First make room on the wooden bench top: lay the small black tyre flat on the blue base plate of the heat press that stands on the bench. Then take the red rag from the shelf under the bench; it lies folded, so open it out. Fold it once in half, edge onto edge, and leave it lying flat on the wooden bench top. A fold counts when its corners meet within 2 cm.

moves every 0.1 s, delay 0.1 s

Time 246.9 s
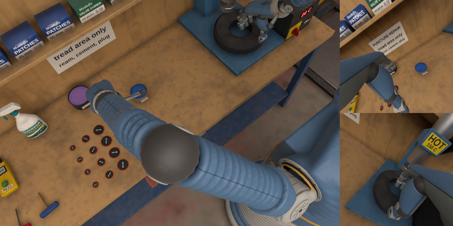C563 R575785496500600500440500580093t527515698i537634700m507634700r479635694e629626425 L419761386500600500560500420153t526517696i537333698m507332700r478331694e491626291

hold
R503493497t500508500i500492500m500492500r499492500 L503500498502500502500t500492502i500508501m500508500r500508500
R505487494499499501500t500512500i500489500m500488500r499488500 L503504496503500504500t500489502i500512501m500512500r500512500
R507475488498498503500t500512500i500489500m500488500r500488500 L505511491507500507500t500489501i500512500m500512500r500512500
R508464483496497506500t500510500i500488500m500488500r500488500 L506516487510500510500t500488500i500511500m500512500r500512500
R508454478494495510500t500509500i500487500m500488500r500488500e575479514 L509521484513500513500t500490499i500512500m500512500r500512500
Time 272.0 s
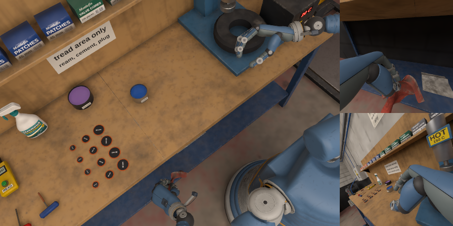C563 R557774447434546440426473561045t526539698i537610700m508610700r478612694e734745464 L464898333513584552592509462000t528439696i538414699m507415699r478418694e490778200

R457533493494508501500 L535443480514513495500
R463529494495508501500 L536443482513515495500
R472521496496506501500 L536442485512518495500
R481514497498505501500 L537442488510520495500
R490507498 L535441491509522496500
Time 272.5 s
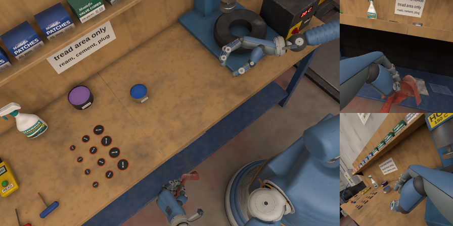C563 R542785445428541443432476569045t526539698i537610700m508610700r478612694e717745472 L479875327530574561583511445000t528439696i538414699m507415699r478418694e520775182

L535441493508523496500
L533439495507523497500e526505493
L532438498506524497500
L530436502505524498500
L529435505504524498500
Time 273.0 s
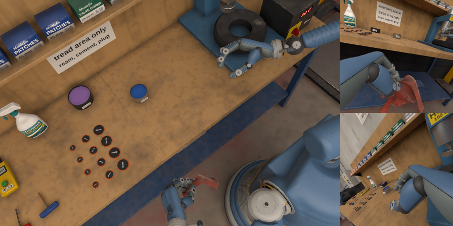C563 R541786445427541444433476570045t526539698i537610700m508610700r478611694e716744472 L493850324551568553562514423000t528439695i538414699m507415699r478418694e531773178

L526434509503524500500
L524433514502523501500
L520432519502523502500
L518432523501521503500
L515432526501519504500
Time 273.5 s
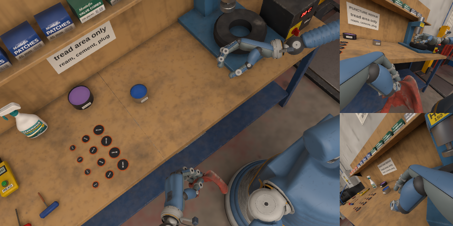C563 R541786445427541445433476570045t526539698i537610700m508610700r478612694e716744472 L503824329562569536535516408000t528439695i538414699m507415699r478418694e521771182

L513431529500517505500
L512431531500515506500
L511431533501513507500
L510432534501511508500e440500536
L509433534501508508500
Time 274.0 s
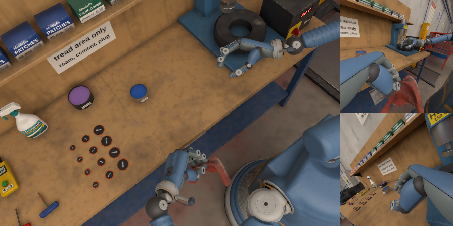C563 R540786445427541445433476570045t526539698i537610700m508610700r478612694e716744472 L506801338561576522515516402000t528439695i538414699m507414699r478418694e504771190

L509433535502506509500t501483495
L508434536502504509500
L508435538503502509500
L506435539503500509500t501482494i498514495m501507497r500501500
L505438541504498509500
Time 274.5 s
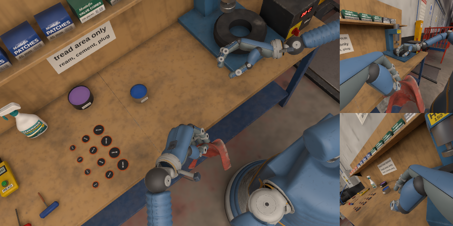C563 R540786445427541445433476570045t526539698i537610700m508610700r478612694e716744472 L508773354550585518506518402000t528438696i537413699m507414699r478418694e475773214

L504440543504496509500
L501444546504494509500t501482494
L499447549504493509500i500515495e457488586
L496451553504491509500
L494456556503490509500
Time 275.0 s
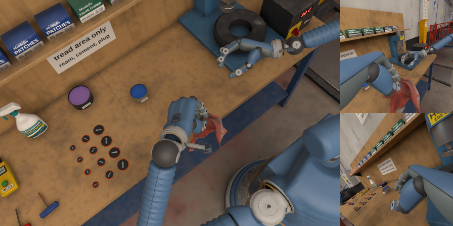C563 R540786445427541445433476570045t526539698i537610700m508610700r478612694e716743472 L507752372536590525511522403000t528439696i537414700m507415699r478419694e456769247

L492462559502489509500m501507497
L491468561501488509500t501481493e487469576
L490475563501486510500e493468573
L490480564500485510500e499464566
L491485560500485510500m500507497e504462553
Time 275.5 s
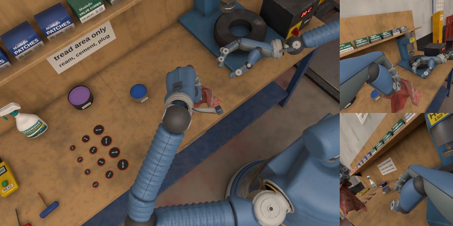C563 R541786445427541445433476570045t526539698i537610700m508610700r478611694e716743472 L502741394522593529523524406000t528439696i537414700m508415699r478419694e451759272

L491489554500487509500
L493492541501489508500
L495495529501492506500i499515494
L498496516t501480493
hold
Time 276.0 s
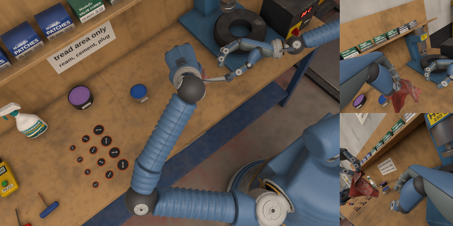C563 R541786445427541445433476570045t526539698i537610700m508610700r478611694e716743472 L498737414507595529535525410000t528439696i537414700m507415699r478419694e454745291

hold
hold
hold
L501499499501500500500
hold
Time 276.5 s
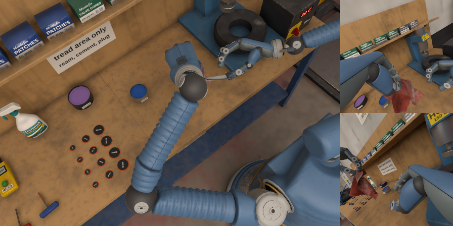C563 R541786445427541445433476570045t526539698i537610700m508610700r478611694e716743472 L498737414507595530536526410000t528439696i537414700m507415699r478419694e454745291

R499498499
R499498499
hold
hold
hold
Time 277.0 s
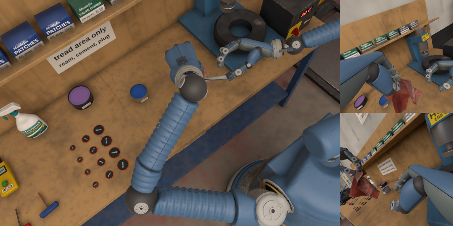C563 R540786445427541445433476570045t526539698i537610700m508610700r478611694e715743472 L498737414507595531536526410000t528439696i537414700m507415699r478419694e454745291

hold
hold
hold
hold
hold
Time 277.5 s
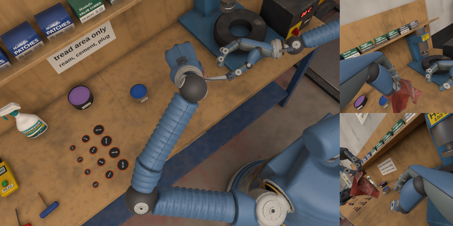C563 R540786445427541445433476570045t526539698i537610700m508610700r478611694e715743472 L498737414507595531536526410000t528439696i537414700m507415699r478419694e454745291

hold
hold
hold
hold
hold
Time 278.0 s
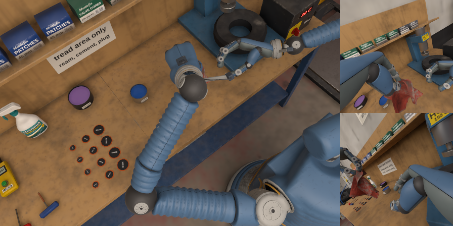C563 R540786445427541445433476570045t526539698i537610700m508610700r478611694e715743472 L498737414507595531536526410000t528439696i537414700m507415699r478419694e454745291

hold
hold
hold
hold
hold
